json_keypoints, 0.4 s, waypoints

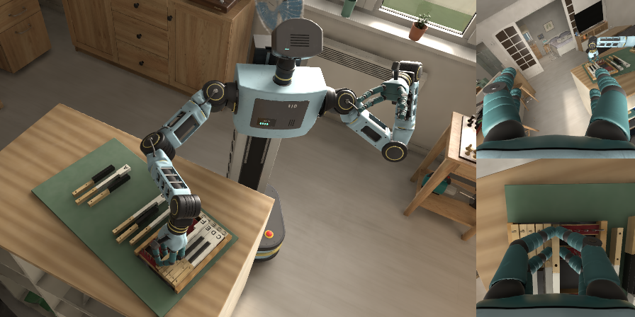R 590 -393 74, 26 -27 -93, -70 -71 1, 0, tips 19 -6 130, 19 6 130, -19 11 131, -19 -11 130. L 279 258 440, 74 -67 -8, -63 -65 -42, 112, tips 19 66 131, 19 -66 131, -19 -66 131, -19 66 131. Base. Camera 1108 -342 1184, -63 14 -76, 8 99 12
{"right": {"points": [559.0, -359.8, 184.8, 597.0, -385.5, 73.5, 582.9, -399.7, 73.8], "thumb": [18.8, -6.1, 129.6], "index": [18.6, 5.5, 130.2], "middle": [-18.6, 11.1, 130.8], "ring": [-18.6, -11.0, 130.4]}, "left": {"points": [190.1, 337.8, 449.1, 237.8, 215.0, 411.8, 320.7, 300.9, 467.4], "thumb": [18.6, 66.1, 131.0], "index": [18.6, -66.2, 131.0], "middle": [-18.6, -66.2, 131.0], "ring": [-18.6, 66.2, 131.0]}, "base": [0.0, 0.0, 0.000]}

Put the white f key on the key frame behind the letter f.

{"right": {"points": [556.9, -358.3, 181.4, 596.1, -385.8, 70.9, 582.0, -400.0, 71.2], "thumb": [18.8, -9.2, 129.7], "index": [18.6, 9.5, 130.2], "middle": [-18.6, 14.5, 130.9], "ring": [-18.6, -14.5, 130.7]}, "left": {"points": [190.0, 337.5, 449.1, 237.7, 214.7, 411.8, 320.5, 300.6, 467.5]}, "base": [0.2, 0.3, 0.001]}
